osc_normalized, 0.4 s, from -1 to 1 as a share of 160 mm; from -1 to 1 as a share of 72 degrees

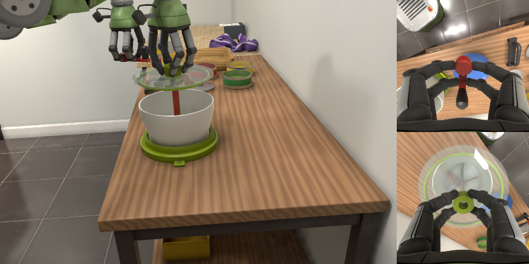R 596 38 196, 0 0 -100, -52 86 0, 16, tips 18 -15 146, 18 17 146, -18 18 146, -18 -17 146. L 526 273 169, 0 0 -100, 52 86 0, 23, tips 18 20 130, 18 -19 130, -18 -13 131, -18 13 130. Base. Camera 430 -720 410, 25 86 -44, 95 -30 -5

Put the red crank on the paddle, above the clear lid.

[0.011, -0.013, -0.190, 0.000, 0.000, 0.000, 0.98, 0.000, 0.000, 0.000, 0.000, 0.000, 0.000, 0.000, 0.000, 0.000, 0.000, 0.000, 0.000, 0.000, 0.000, 0.000, 0.000, 0.000, 0.000, 0.88, 0.000, 0.000, 0.000, 0.000, 0.000, 0.000, 0.000, 0.000, 0.000, 0.000, 0.000, 0.000, 0.000, 0.000, 0.000]
